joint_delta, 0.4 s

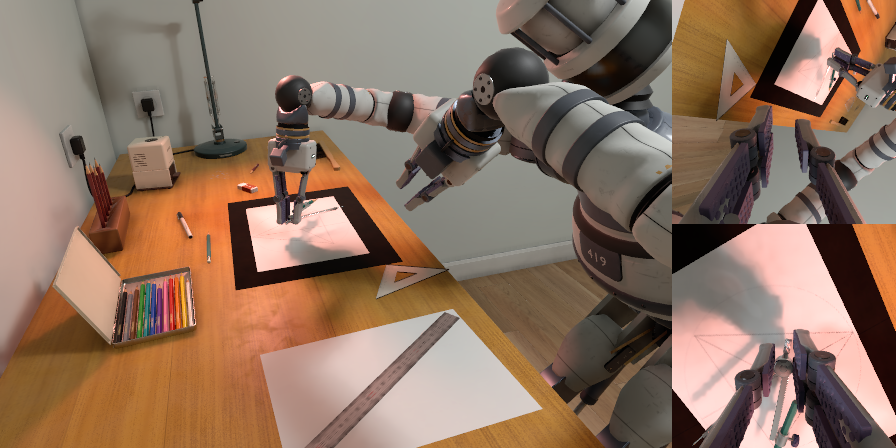R joints 124 52 104 80 91 97 -33, 532 -318 802, 14 10 -99, 86 -50 7, 16. L joints 137 39 106 113 113 63 -68, 390 -22 947, 13 -71 -69, 48 -57 67, 20. Torso joints 309. Camera 633 573 1201, -19 -88 -43, -97 24 -6

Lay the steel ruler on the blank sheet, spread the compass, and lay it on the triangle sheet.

R474504486512482462503492 L501500500500500501500500
